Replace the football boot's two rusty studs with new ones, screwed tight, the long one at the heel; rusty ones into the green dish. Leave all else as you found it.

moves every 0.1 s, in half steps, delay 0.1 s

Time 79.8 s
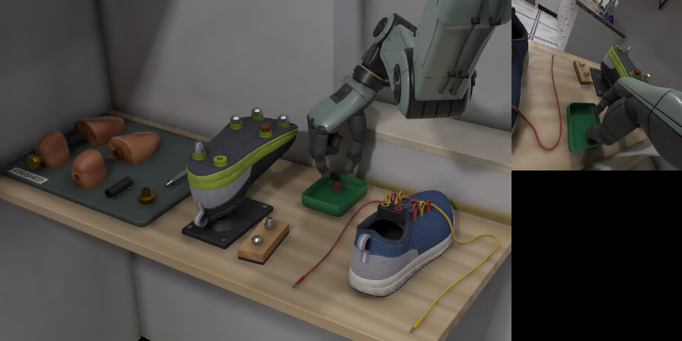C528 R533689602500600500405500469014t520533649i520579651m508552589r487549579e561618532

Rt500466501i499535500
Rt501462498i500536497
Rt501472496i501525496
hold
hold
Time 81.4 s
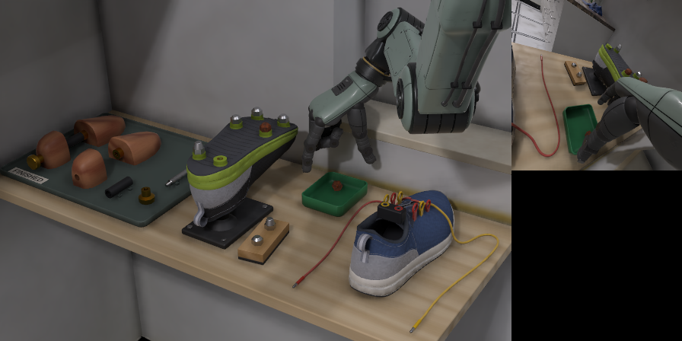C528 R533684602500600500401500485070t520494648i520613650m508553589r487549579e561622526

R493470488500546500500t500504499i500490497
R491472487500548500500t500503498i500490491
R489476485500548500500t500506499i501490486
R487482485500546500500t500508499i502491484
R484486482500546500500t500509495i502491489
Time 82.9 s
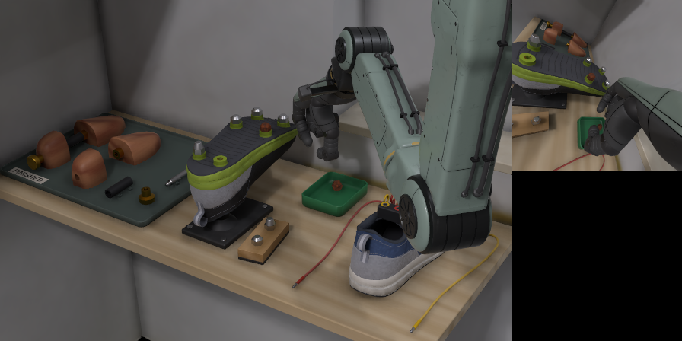C528 R522673588500600500464500593019t522527630i523578630m508553589r487549579e557640481

R479512474500548500500t500501499i500501500m500499500r499500500
R476516472500546500500t500499500m500499500r500500501
R472518471500544500500t500501501m500501500r500500501
R471526468500534500500m500501500
R467532465500520500500
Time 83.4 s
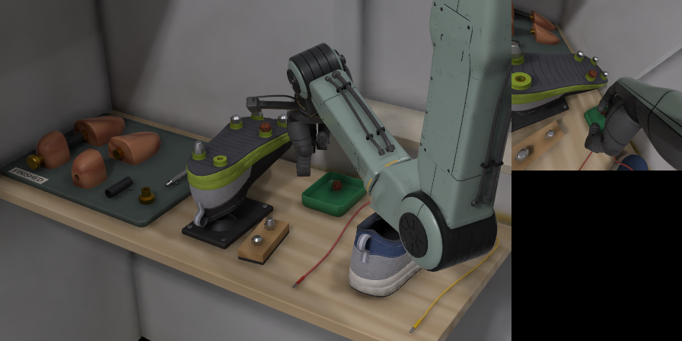C528 R516677580500600500507500600016t522531629i523580630m508552589r486548580e556641475

R468536463498508500500
R471538466
R477540476
R484538482
R490528489
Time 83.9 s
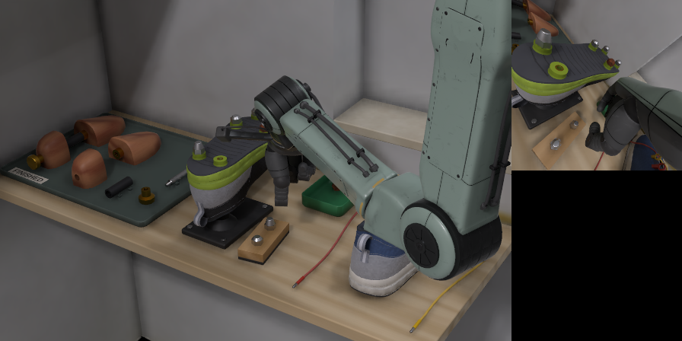C528 R508687571500600500517500599015t522533629i523580630m508553589r486549580e556641472

R495518495
hold
hold
R500500500
hold
hold
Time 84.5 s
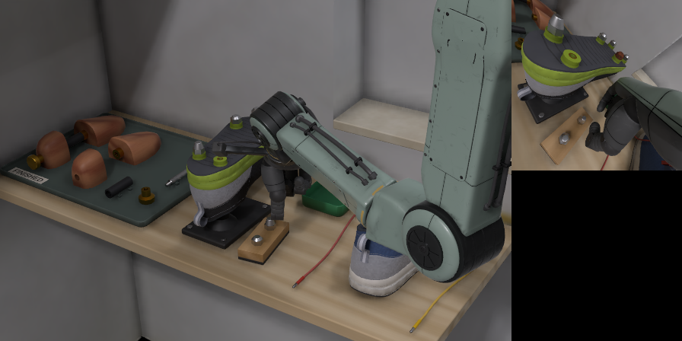C528 R506692570500600500516500599015t522533629i523580630m508553589r486549580e557641471

hold
R494506501500492500500
R485516503500484500500
R481530504500478500500
R479538503502476500500
R487536501
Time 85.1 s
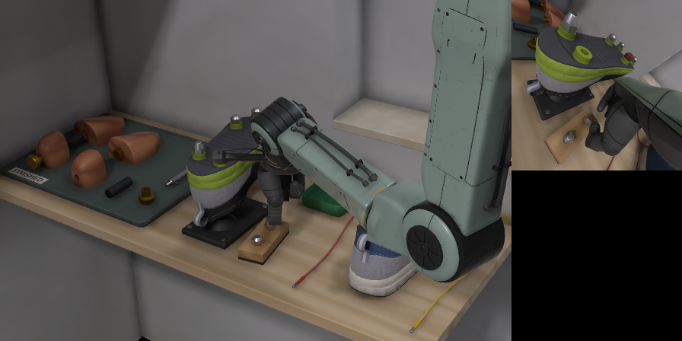C528 R503695570500600499506501600015t522533629i523580630m508553589r486549580e557641471

R496528499500496502500
R500516500500498502500
R500510500
hold
hold
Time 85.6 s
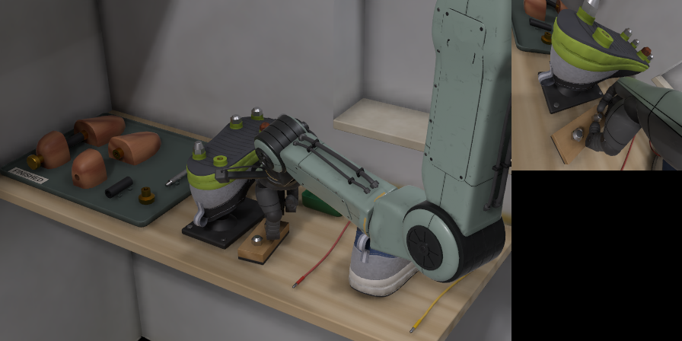C528 R502702571500600500499500600015t522533629i523580630m508553589r486549580e557641471

hold
Rt500503500i500497501
Rt500505500i500496501
Ri500495500
Ri501495500
Ri501495500
Rt500497499i501495500
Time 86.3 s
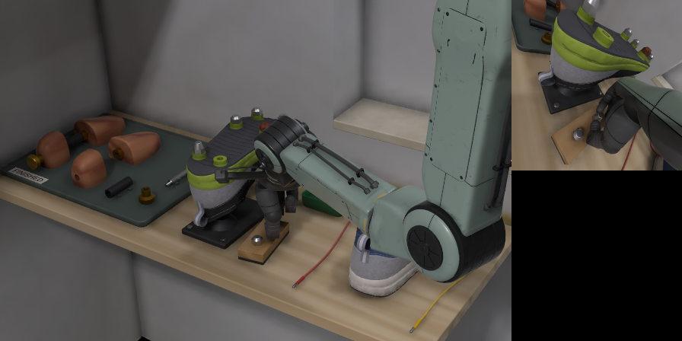C528 R502702570500600500499500600008t522537629i524575630m508553589r486549580e557641471

Rt500498499i499500500
Rt500501499i500499499m500500499r500500499
Rt500504498i500498498m500500496r500500496
Rt501506498i501495498
Rm500500496r500500496
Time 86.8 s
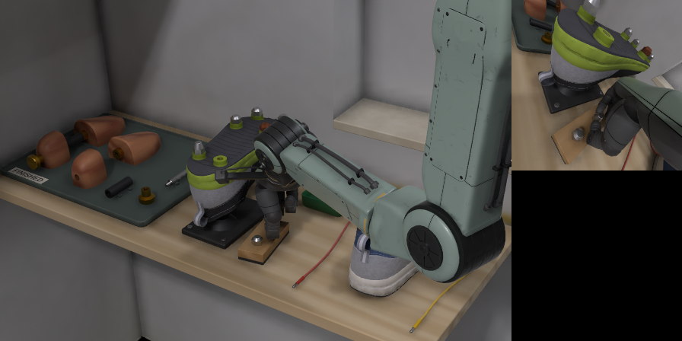C528 R502702570500600500499500600006t522537628i524571630m508553588r486549579e557641471

Rm500500496r500500497
Rt500505499i501495498m500500496r500500497
Rm500500496r500500497
Rm500500496r500501497
R500498500t500505498i501494498r500501497
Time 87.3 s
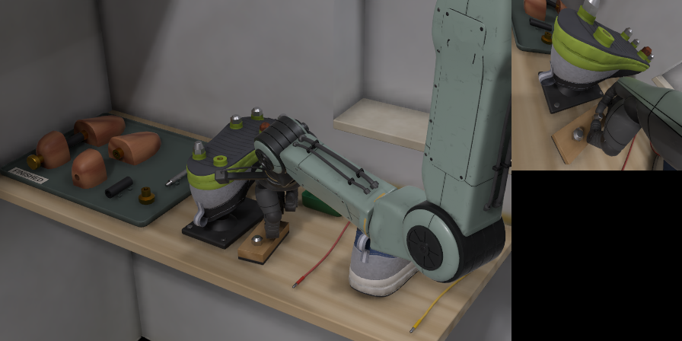C528 R502702570500600500499500600005t523538628i524571630m508553581r487549573e557641471

R500494500m500500497r500501497
R500490500
R500482500m500501497r500501498
R500478500
R500480500
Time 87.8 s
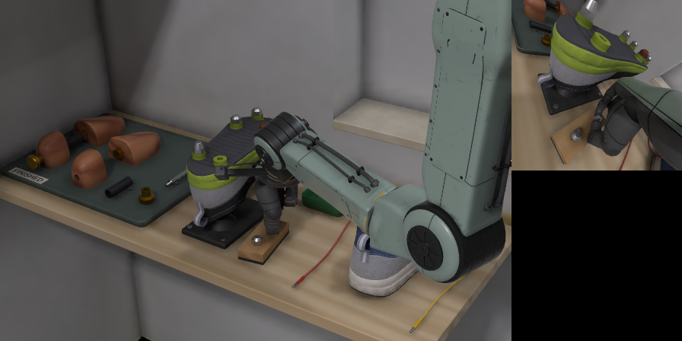C528 R502700571500600500499500600005t522538628i525571631m508553577r486550569e557641470

R500486500r500501499
hold
hold
R500500500
hold
R502496499
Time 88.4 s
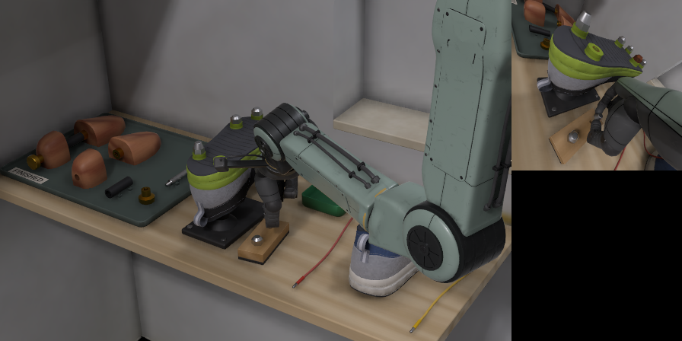C528 R502697570500600500499500600005t522538628i525571631m508554575r486551567e557641471

R508488494
R513474489
R518454484
R514434483500498500500
R500418490500494500500
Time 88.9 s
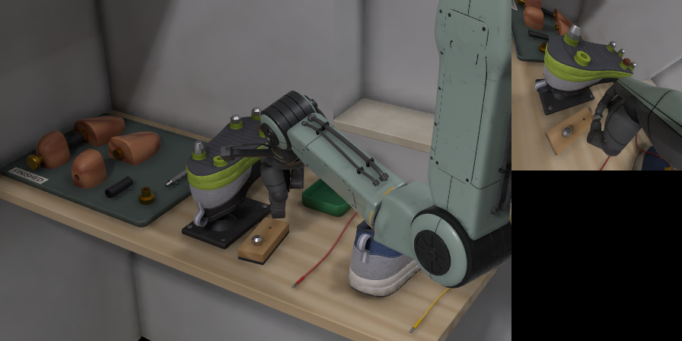C528 R505689568500600500499500600005t522538628i525571631m508554575r486551567e559641468

R484414500499484498500
R467414508499472498500
R457420516498466500500
R449426523500462500500
R444436527500464500500
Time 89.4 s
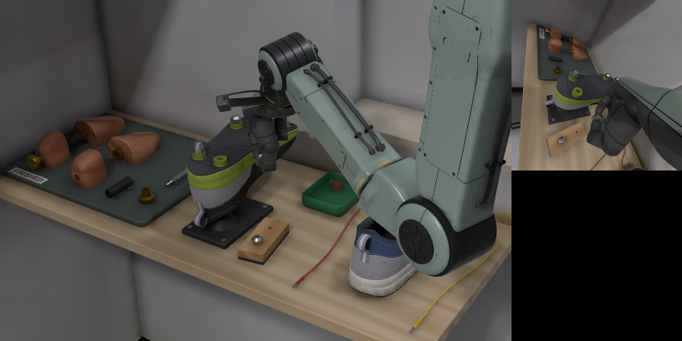C528 R498666569500600500477500597005t522538628i525571631m508554575r486551567e555641473

R445452530498472501500
R455468526498480501500
R469484517500488500500
R484496508
R493498502
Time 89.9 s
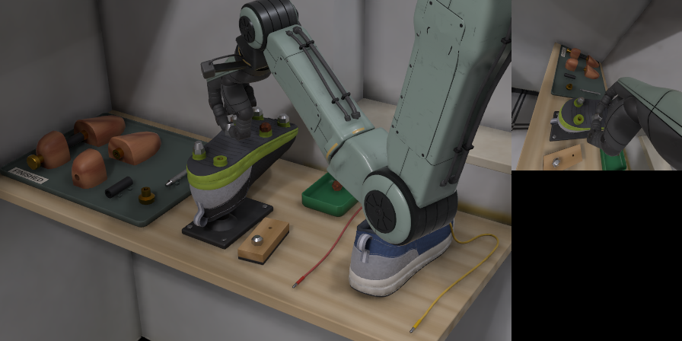C528 R486657575501600500457501590005t522538628i525571631m508554575r486551567e546638487

R500500500501500502500
R500500500
hold
Rt501505499i501494497
hold
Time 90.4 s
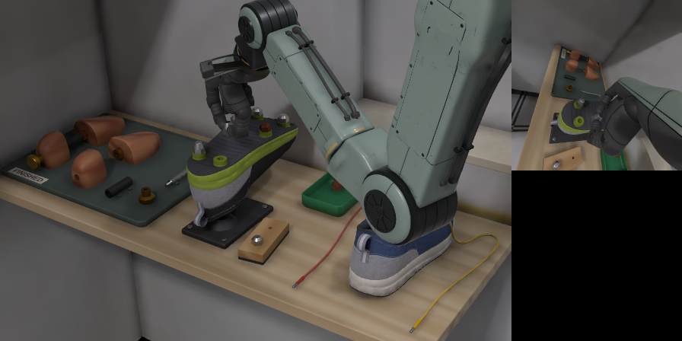C528 R485656576500600500457500590005t522538628i525571631m508554575r486551567e546638487

hold
R495508497
R485518494
R480532491
R480540491
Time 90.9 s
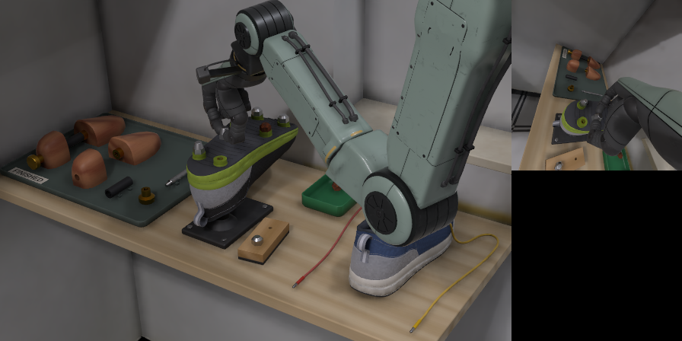C528 R483659575500600500457500590005t523538629i525570631m508554575r486551567e546639486

R487536493
R497524497500500500500
R502516500
R502510500
R500504500500508500500
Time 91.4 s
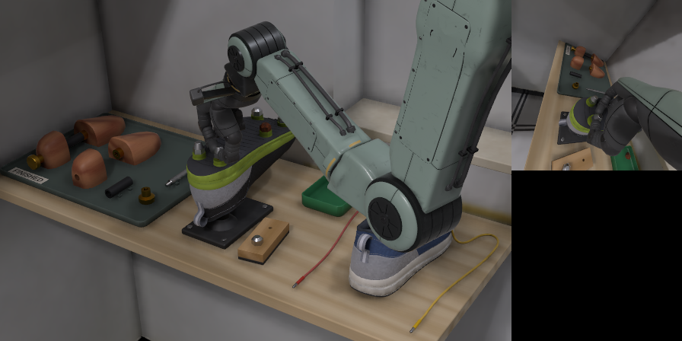C528 R481667574500600500457500590006t523537629i525570630m508554575r486551567e547639484

R500502500500520500500
R500502500500532500500
R500502500500540500500
R500502498500542500500
R500502500500544500500
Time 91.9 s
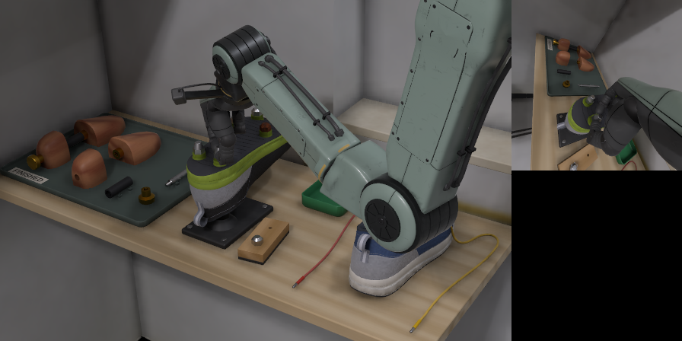C528 R481667573499600500482500598006t523537629i525570630m508554575r486551567e545639484

R500502500499550498500
R500502498499554498500
R500502498500550500500
R500502500500540500500
R498502500499524498500
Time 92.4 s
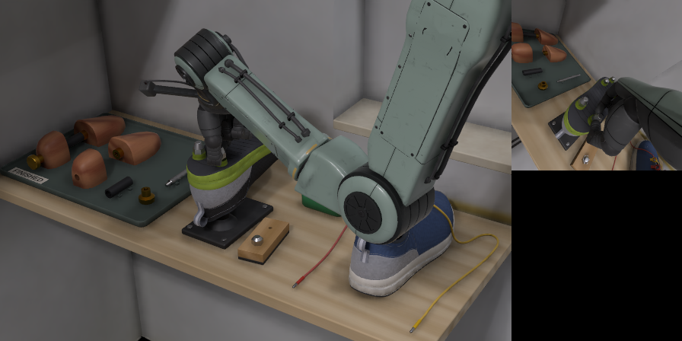C528 R482667573499600500527500596006t522537629i525570630m508554575r486551567e539637487

hold
R500502500500500500500
hold
hold
Rt501504499i500496498
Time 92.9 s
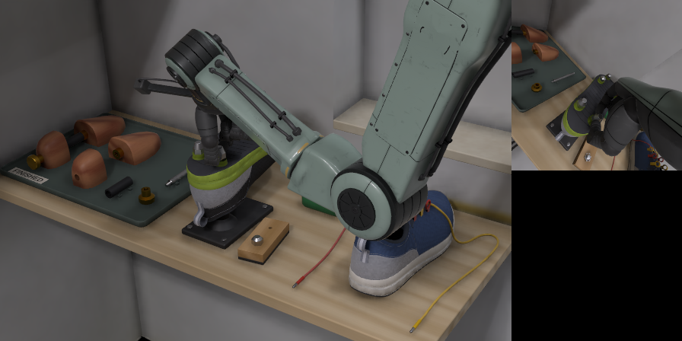C528 R482667573500600500533500594006t522537629i525570630m508554575r486551567e536636488

R498502500498498500500t500501499i500499499
Rt500499500i500501500
R500500500
R500494502t500499500i500501500
R500486502500502500500t500498500i500501500
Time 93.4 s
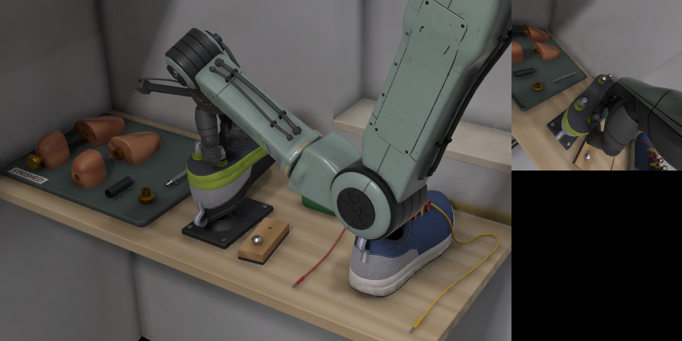C528 R482667573500600500532500595007t522536629i524571630m508554575r486551567e536636488

R500472500t500496500i500503500
R500464500t500494500i499508500m500499504r500499503
R500470500t500497500m500499507r500499506
R500480500t499500500m500500507r500499506
Rt500502500m500500507r500499507
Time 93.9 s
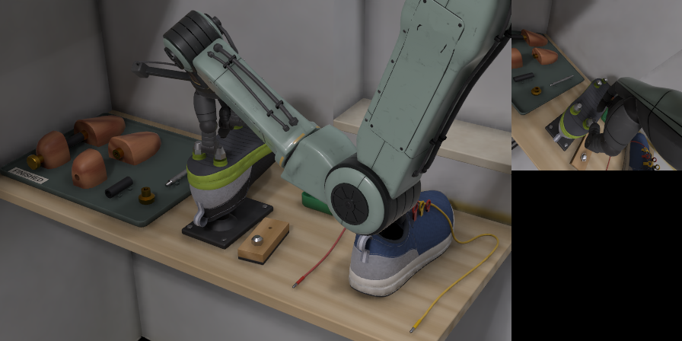C528 R482660573500600500533500594016t522531629i524579630m508553581r486550572e535636490

Rm500500507r500499506
R500500500r500498505
Rm500500503r500499503
Ri500500501
Rt500497505i498505507
Rt500485516i496518517m500500501
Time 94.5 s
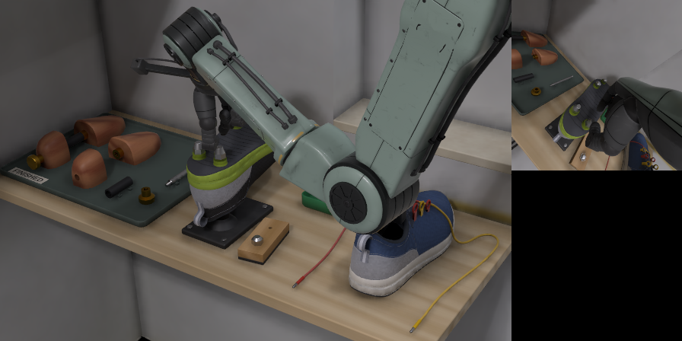C528 R481659573500600500533500594015t522533629i523580631m508553589r487548580e534635490

Rt500473520i496534518
Rt499465514i499534510
Rt499471503i501525500
Rt498483499i501511498
Rt498491498
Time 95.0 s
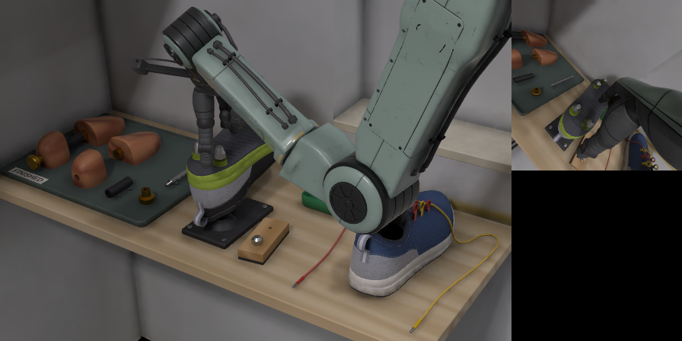C528 R481659573500600500533500594076t522493649i520623649m508553590r487548580e534635490

hold
Rt499505501i500498501
R500500500500494500500t500510501i500496501
R500500500500486498500t500511501i500493501
R500498500500474498500t500510500i500491501
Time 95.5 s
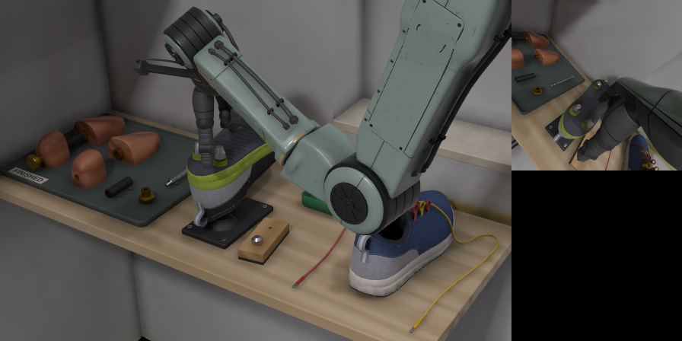C528 R481659573500600500530500595073t520495649i520621650m508553590r487548580e534635490

R500498500500464498500t500510500i500490500
R500498500500458498500t500511500i500490500
R498498500499454498500t500511500i500490500
R498498500499454498500t500511500i500490500
R498498500500456498500t500510500i500489500
